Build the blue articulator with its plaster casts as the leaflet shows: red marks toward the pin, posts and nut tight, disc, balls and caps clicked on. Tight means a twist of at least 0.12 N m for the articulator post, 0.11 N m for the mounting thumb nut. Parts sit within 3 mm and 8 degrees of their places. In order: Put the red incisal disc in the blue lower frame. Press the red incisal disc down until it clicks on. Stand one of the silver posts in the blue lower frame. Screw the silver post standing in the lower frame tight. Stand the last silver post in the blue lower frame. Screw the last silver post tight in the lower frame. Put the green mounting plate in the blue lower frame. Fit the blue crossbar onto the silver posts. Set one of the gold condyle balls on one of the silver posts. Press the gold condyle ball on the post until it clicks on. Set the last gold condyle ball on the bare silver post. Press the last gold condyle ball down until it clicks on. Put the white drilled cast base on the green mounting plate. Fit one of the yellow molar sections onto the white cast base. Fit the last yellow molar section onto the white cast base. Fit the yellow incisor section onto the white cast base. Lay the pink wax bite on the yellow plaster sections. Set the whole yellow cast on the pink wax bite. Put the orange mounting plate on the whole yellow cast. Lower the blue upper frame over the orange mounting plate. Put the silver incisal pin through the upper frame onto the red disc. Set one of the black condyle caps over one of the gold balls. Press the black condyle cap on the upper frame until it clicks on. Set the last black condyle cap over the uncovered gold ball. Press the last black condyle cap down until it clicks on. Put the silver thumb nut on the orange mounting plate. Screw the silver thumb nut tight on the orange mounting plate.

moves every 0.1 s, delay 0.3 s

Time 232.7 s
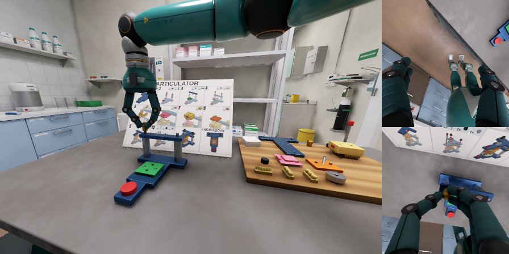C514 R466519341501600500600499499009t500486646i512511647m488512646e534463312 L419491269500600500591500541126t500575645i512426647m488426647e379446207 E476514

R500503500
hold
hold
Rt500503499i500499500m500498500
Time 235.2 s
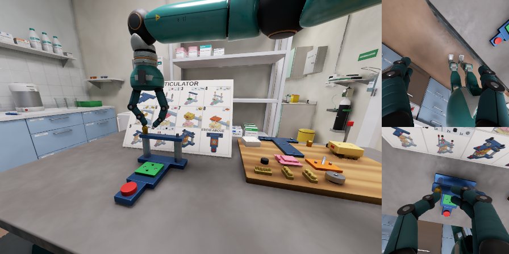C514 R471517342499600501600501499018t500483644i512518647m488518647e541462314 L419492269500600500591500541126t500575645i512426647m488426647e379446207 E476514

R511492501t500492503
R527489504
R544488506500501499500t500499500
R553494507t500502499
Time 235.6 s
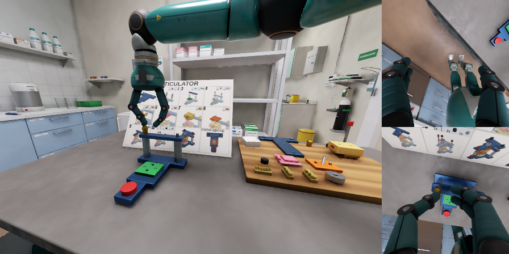C514 R472517342499600500600501499021t500480645i512519647m488518647e542462314 L419492269500600500591500541126t500575645i512426647m488426647e379447208 E476514

R554499508500501500500t500503499
R554501509
R553500508499501500500e547495494
R553500508
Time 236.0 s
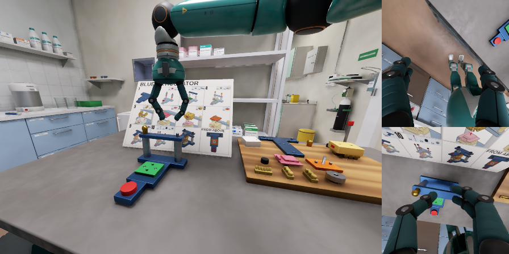C514 R489512344500600501600500498028t500476647i512521647m488521647e558459316 L419491269500600500591500541126t500575645i512426647m488426647e379446207 E476514

R554500508499501500500
R554501508
R554500508500501499500
R554500508500501499500
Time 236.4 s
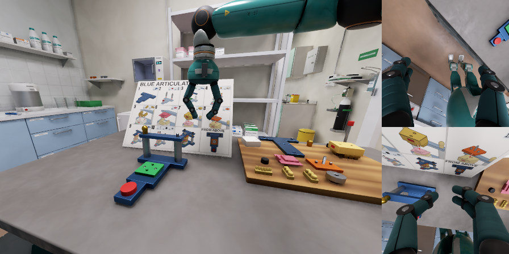C514 R512512348500600501600500497026t500478646i512521647m488521647e579458314 L419491269500600500591500541126t500575645i512426647m488426647e379446207 E476514

R553500508500501500500
R553500509500501500500
R554501509
R554501508500501499500
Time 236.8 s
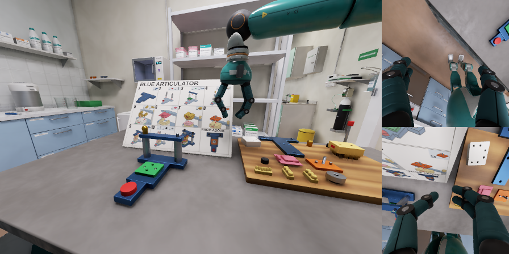C514 R537512351500600500600500495026t500478646i512521647m488521647e597457307 L419491269500600500591500541126t500575645i512426647m488426647e379446207 E476514

R553500508
R553499509500501500500
R554500509500502500500
R554500508
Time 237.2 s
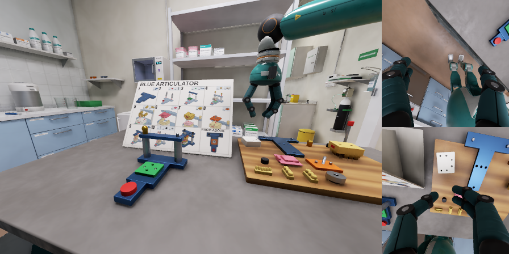C514 R561513355500600500600500494026t500478646i512521647m488521647e610456299 L419491269500600500591500541126t500575645i512426647m488426647e379446207 E476514

R553501508500501499500e511494487
R553505509501501499500
R551511509501501499500
R544524507
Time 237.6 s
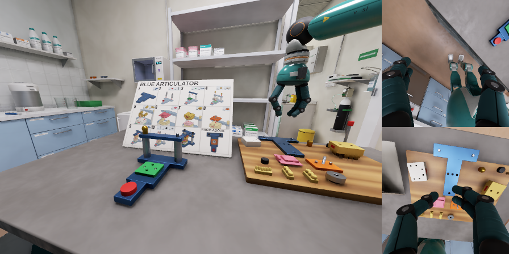C514 R585512359500600500600500492026t500478646i512521647m488521647e618454292 L419491269500600500591500541126t500575645i512426647m488426647e379446207 E476514

R535535505500501500500
R521536503
R508531501
R502522500
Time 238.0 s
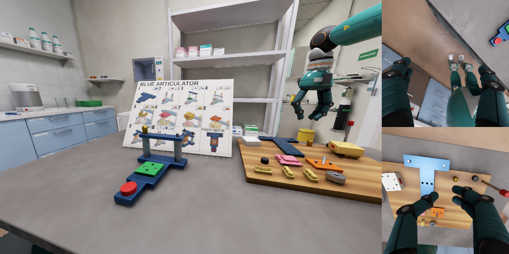C514 R607518362500600500600500491026t500478646i512521647m488521647e621455289 L419491269500600500591500541126t500575645i512426647m488426647e379446207 E476514

R501513500
R500506500
hold
R500501500
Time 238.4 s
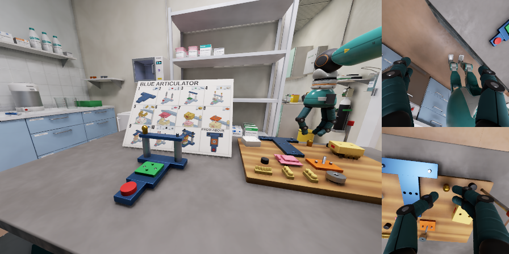C514 R613531363500600500600500490026t500478646i512521647m488521647e621459290 L419491269500600500591500541126t500575645i512426647m488426647e379446207 E476514

hold
hold
hold
hold
R500508499t500504499i500497499m500498499
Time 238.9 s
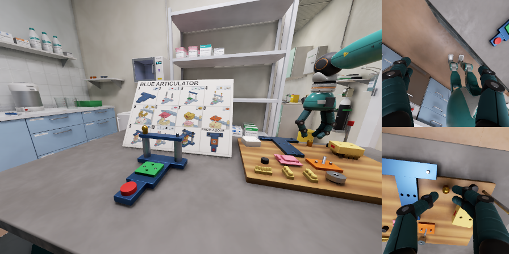C514 R613533363500600500599500490026t500478646i512521647m488521647e621459290 L419491269500600500591500541126t500575645i512426647m488426647e379446207 E476514

R500515499t500507498i500495499m500495499
R500515499t500503499i500498500m500498500
R500510500t500499500
R500506500
R500503500
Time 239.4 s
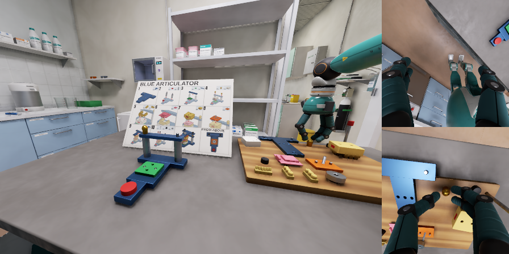C514 R613537363500600500599500490018t500482645i512518646m488518646e621460290 L419491269500600500591500541126t500575645i512426647m488426647e379446207 E476514

R500502500
hold
hold
hold
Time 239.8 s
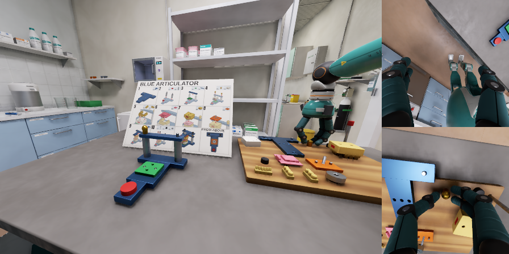C514 R613540363500600500600500490020t500481645i512518647m488518646e621461291 L419491269500600500591500541126t500575645i512426647m488426647e379446207 E476514

Rt500504500i500495500m500495500
hold
Rt500504500i500495500m500495500
Rt500504500i500495500m500495500
Rt500504500i500495500m500495500
Rt500499500i500499500m500495500
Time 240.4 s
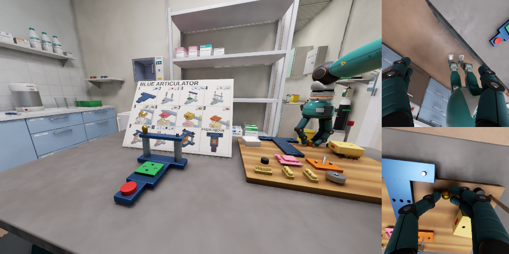C514 R613540363500600500599500490015t500483645i512515647m488515647e620462291 L419491269500600500591500541126t500575645i512426647m488426647e379446207 E476514

Rt500502499i500497499m500498499
Rt500506498i500495498m500497498
Rt500506498i500497498m500499498
Ri500496498m500498499
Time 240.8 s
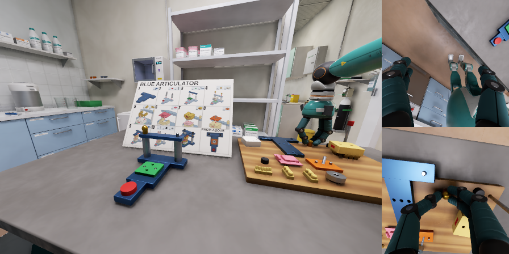C514 R613540363500600500599500490010t500485646i512512647m488512647e621462291 L419491269500600500591500541126t500575645i512426647m488426647e379446207 E476514

Rm500497499
hold
hold
R500496500t500505498
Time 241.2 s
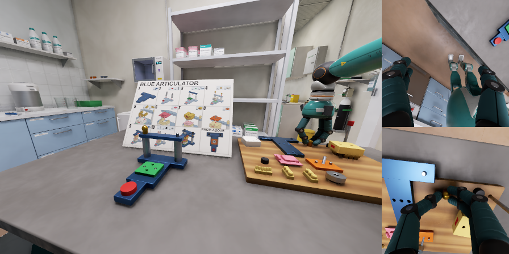C514 R613540363500600500599500490009t500486645i512512647m488512646e620462291 L419491269500600500591500541126t500575645i512426647m488426647e379446207 E476514

R499492500m500496499
R495485499
R488480497
R473481493500501500500t500506498i500495498
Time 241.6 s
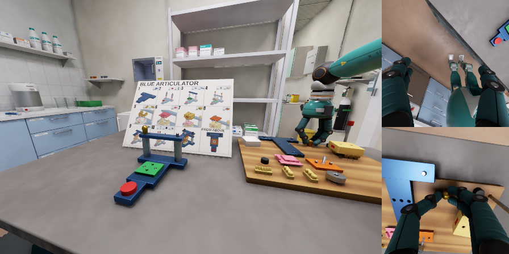C514 R613539363500600500599500490009t500486645i512512647m488512646e621461291 L419491269500600500591500541126t500575645i512426647m488426647e379446207 E476514

R458485490499502500500
R450489489499502500500
R448491489500502500500
R449491488500502500500e492497508
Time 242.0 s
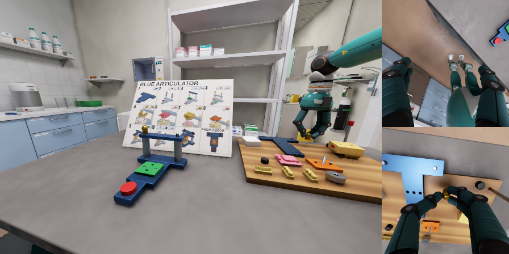C514 R606532361500600501599500489009t500486645i512512647m488511647e621458289 L419491269500600500591500541126t500575645i512426647m488426647e379446207 E476514

R449491488499502501500e490496509
R449491488499502501500m500495498
R449492488499502500500t500506498i500494498
R449491488500502500500
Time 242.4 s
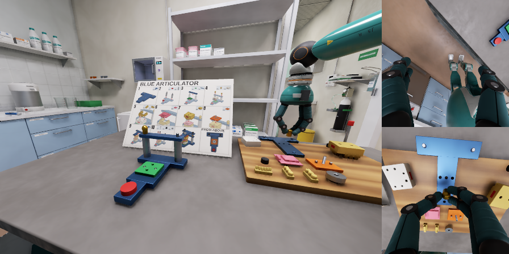C514 R584527356501600501599499486008t500486645i512512647m488511647e619457291 L419491269500600500591500541126t500575645i512426647m488426647e379446207 E476514

R449491488500502501500
R449491488499502501500
R449491488499502500500
R449491488500502500500
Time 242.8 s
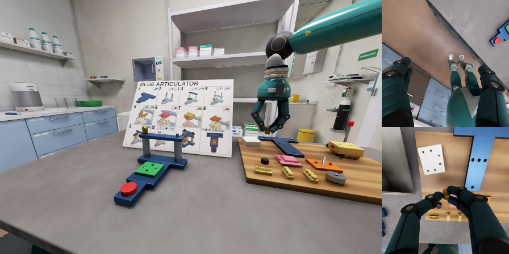C514 R561524351501600501599499483008t500486645i512512647m488511646e613457297 L419492269500600500591500541126t500575645i512426647m488426647e379446207 E476514

R449492488500502500500e469499518
R449491488500502500500e466498517
R450491489500502500500e464499516
R450490489500502501500e461498514
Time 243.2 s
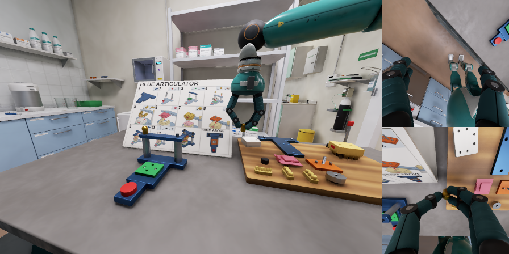C514 R538520346500600500598500480008t500486645i512511647m488511646e601459305 L419492269499600500591500541126t500575645i512426647m488426647e379446207 E476514

R449492488500502500500
R449490488500502500500
R451493489500502500500
R460498491500502501500
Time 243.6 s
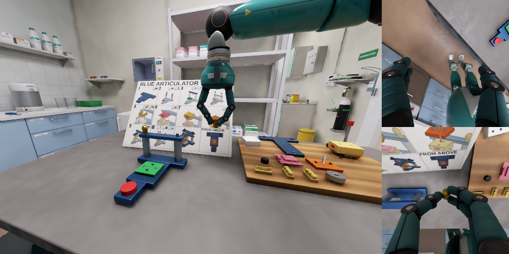C514 R516515340500600500597500476008t500486645i512511647m488511646e585458312 L419491269499600500591501541126t500575645i512426647m488426647e379446207 E476514

R473504494
R486508497
R496509499
R500507500
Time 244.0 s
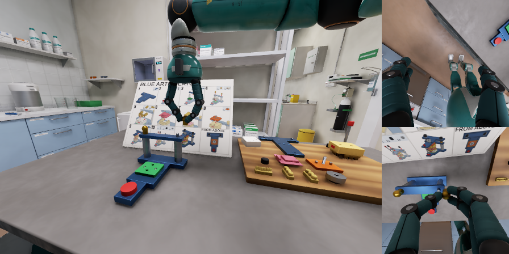C514 R495513335500600500596500473008t500486645i512511647m488511646e567458316 L419491269500600500591500541126t500575645i512426647m488426647e379446207 E476514

hold
hold
hold
hold
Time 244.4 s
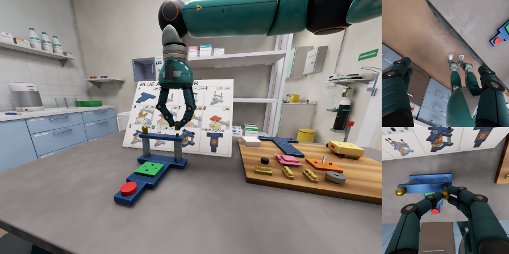C514 R491516335500600500596500473008t500486645i512511647m488511646e564459316 L419491269500600500591500541126t500575645i512426647m488426647e379446207 E476514

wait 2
R500502500500500499500
R500503501
R499504501
R499504501
R500504500
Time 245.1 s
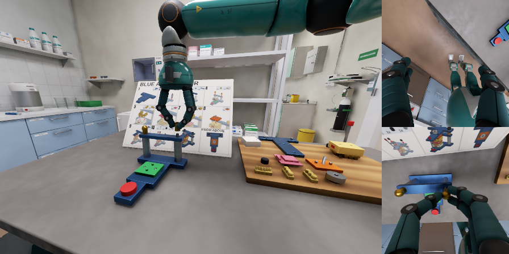C514 R491517335501600500596500473008t500486645i512511647m488511646e564460316 L419491269500600500591500541126t500575645i512426647m488426647e379446207 E476514

R500504500
R500505500
R500505500
R500504500
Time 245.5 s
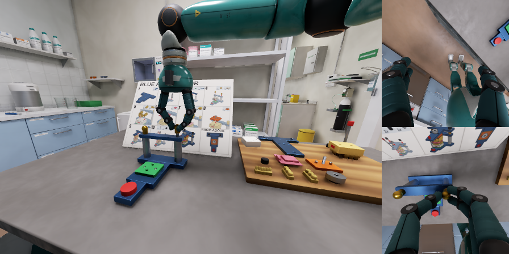C514 R491518335501600500596499473008t500486645i512511647m488511646e563460316 L419491269500600500591500541126t500575645i512426647m488426647e379446207 E476514

R500503500
hold
hold
R500501500500501500500t500505498i500497499m500497499
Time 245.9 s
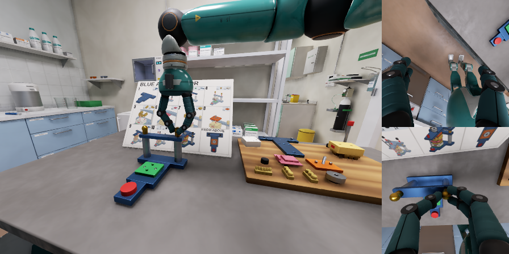C514 R491520335501600500596499473008t500486645i512511647m488511646e563462316 L419491269500600500591500541126t500575645i512426647m488426647e379446207 E476514

Rt500502500i500499500m500499500
R500500500t500499500i500501500m500501500
R500499500t500498500i500502500m500502500
R500495500500499500500t500497500i500503500m500503500
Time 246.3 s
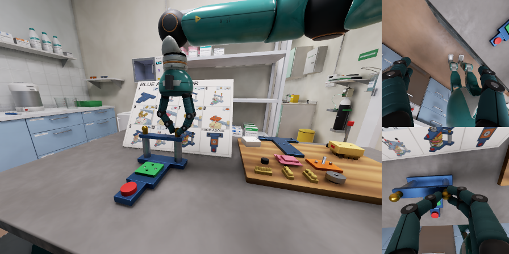C514 R491521335501600500596500472008t500486645i512512647m488511646e563462316 L419491269500600500591500541126t500575645i512426647m488426647e379446207 E476514

R501490500t500496500i500504500m500504500
R504488499t500497500i500504500m500504500
R508489498t500499500m500504500
R510493497i500502500
R510498497
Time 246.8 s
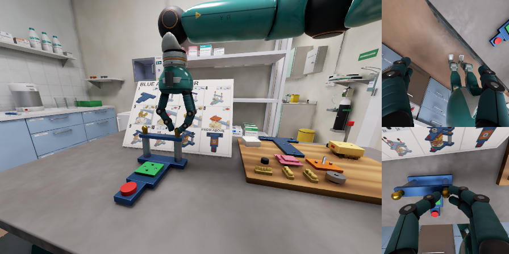C514 R491518335501600500596500473015t500482646i512515647m488514647e563461316 L419491269500600500591500541126t500575645i512426647m488426647e379446207 E476514

R507502497
R504504499
R501505500
R500506500
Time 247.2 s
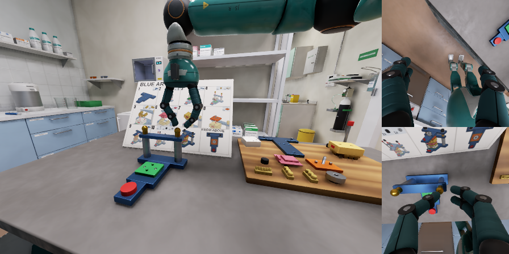C514 R495515334501600500596500473019t500481646i512518647m488518647e567459316 L419491269500600500591500541126t500575645i512426647m488426647e379446207 E476514

R501508500t500499500
R501509500
R502510500
R502510500t500497502
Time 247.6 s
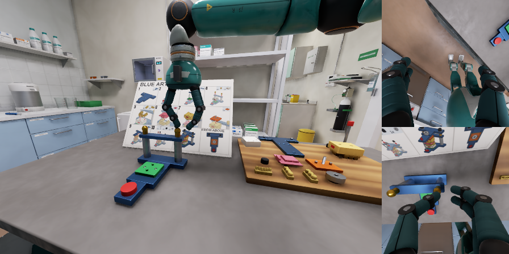C514 R496516334500600501596500473019t500482645i512518647m488518647e569460316 L419491269500600500591500541126t500575645i512426647m488426647e379446207 E476514

hold
Rt500496503
hold
Rt500495503
R502508500t500490503i500504500m500504500
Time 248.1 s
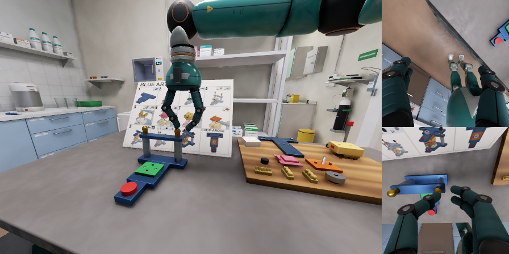C514 R495517334499600501596502473018t500483644i512518647m488518647e569460316 L419492269500600500591500541126t500575645i512426647m488426647e379446207 E476514

R503500501t500480502i500513500m500513500
R505490502499501498500t500468501i500520500m500520500
R511476507500505499500t500469498i500522500m500521500
R520468511501511500500t500488499
R530473515500518500500t500500499
R537479519499524500500t500505500
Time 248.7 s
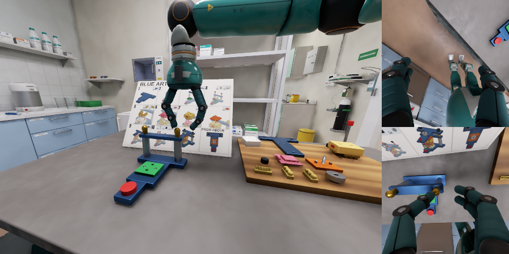C514 R497515334500600500596500473047t500464647i512529647m488529647e569459316 L419491269500600500591500541126t500575645i512426647m488426647e379446207 E476514

R541482523499527500500e525488492
R543482524499528500500m500501500
R544481524500528499500
R545481524500528499500
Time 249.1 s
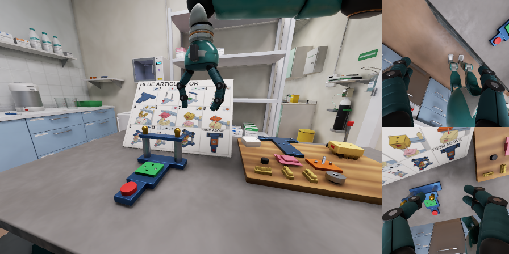C514 R509503341500600501586501449073t500453645i512544647m488543647e579453313 L419491269500600500591500541126t500575645i512426647m488426647e379446207 E476514

R545482524500527500500
R544482525500527500500
R543483524500528499500
R542488523500527499500
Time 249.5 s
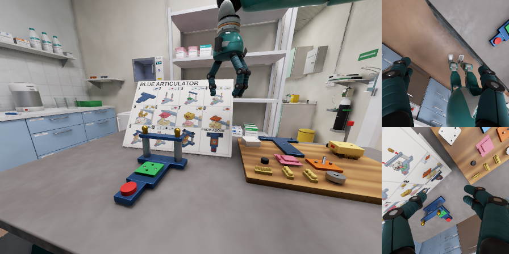C514 R529495351500600500556500417072t500454645i512544647m488544647e589449309 L419491269500600500591500541126t500575645i512426647m488426647e379446207 E476514

R538498521501527499500
R532511517501525499500
R523530513500515499500
R516545509
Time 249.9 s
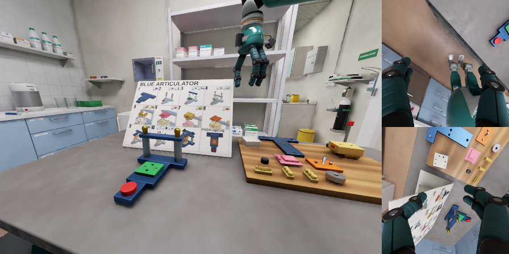C514 R548487362500600500517500401072t500454645i512544647m488544647e595447306 L419491269500600500591500541126t500575645i512426647m488426647e379446207 E476514

R508552504e509514499
R503554501
R500554500
R500553500
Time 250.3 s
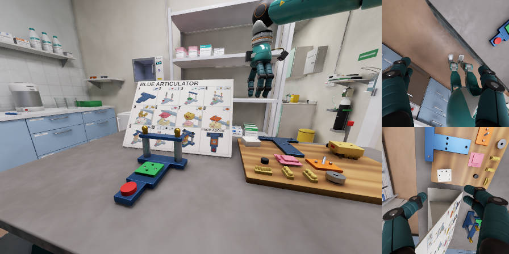C514 R559499368501600500493500400072t500454645i512544647m488544647e599452305 L419491269500600500591500541126t500575645i512426647m488426647e379446207 E476514

R500544500
R500533500
R499521499
R500512500
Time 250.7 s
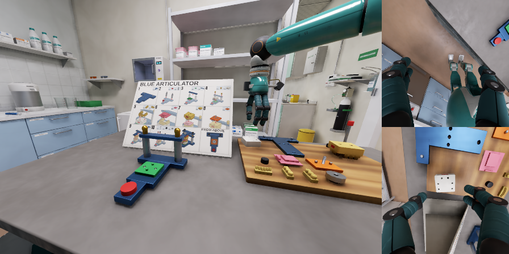C514 R560523368501600500493500400072t500454645i512544647m488544647e601459306 L419491269500600500591500541126t500575645i512426647m488426647e379446207 E476514

R500506500
R500503500
R500502500
hold
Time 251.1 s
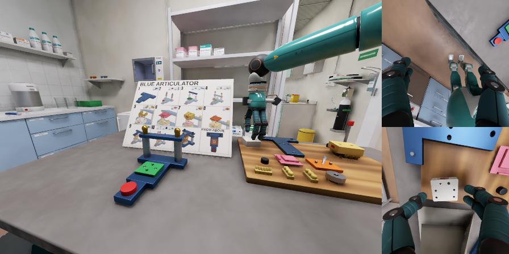C514 R560533368501600500494500400072t500454645i512544647m488544647e600463306 L419491269500600500591500541126t500575645i512426647m488426647e379446207 E476514

hold
hold
hold
R499507500t500502500i500499500m500498500
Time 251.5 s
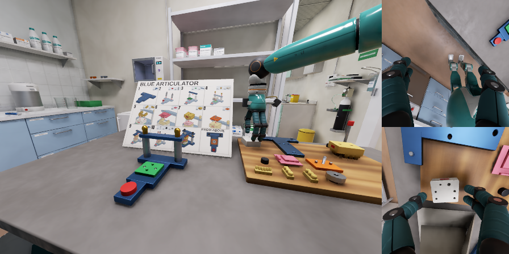C514 R560534368501600500494500400072t500454645i512544647m488544647e600464307 L419491269500600500591500541126t500575645i512426647m488426647e379446207 E476514

R499514500t500506500i500496500m500496500
R500514500t500502500i500499500m500499500
R500510500t500505500i500496500m500496500
R500506500t500499500i500500499m500501500
R500503500m500501500
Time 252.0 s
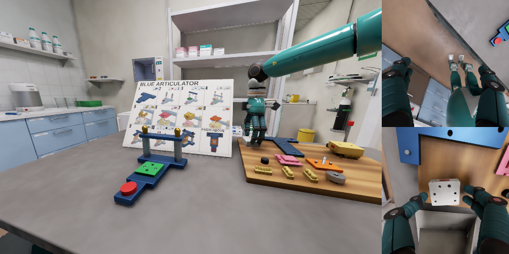C514 R560538368501600500494500400067t500458645i512542647m488541647e600465307 L419491269500600500591500541126t500575645i512426647m488426647e379446207 E476514

Ri500501500
hold
hold
Rt500509500i500491500m500492500
Rt500502500i500498500m500498500
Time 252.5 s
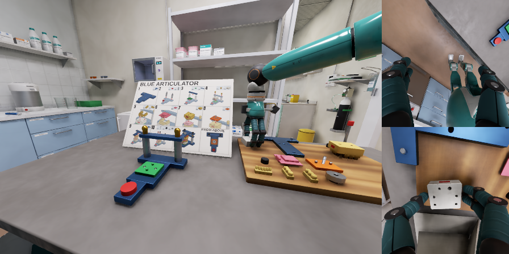C514 R560541368501600500494500400067t500457645i512542647m488542647e600466307 L419491269500600500591500541126t500575645i512426647m488426647e379446207 E476514

Rt500506500i500496500m500495500
Rt500499500i500495500m500495500
hold
Rt500502500i500499500m500499500
Rt500509499i500498499m500498499
Rt500513498i500495499m500495499
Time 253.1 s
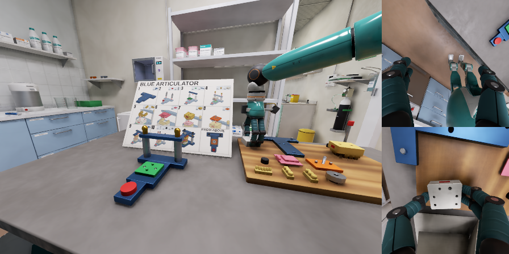C514 R560541368501600500494500400058t500461646i512536647m488536647e600466307 L419491269500600500591500541126t500575645i512426647m488426647e379446207 E476514

Rt500513498i500493499m500492499
Ri500490499m500490499
hold
hold
R500497500
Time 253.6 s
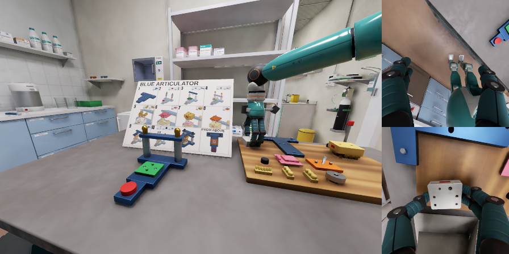C514 R560541368501600500494500400055t500464645i512536647m488536647e600466307 L419491269500600500591500541126t500575645i512426647m488426647e379446207 E476514

R500492500
R500483500
R500473500
R499460500
R499450500
R500445500
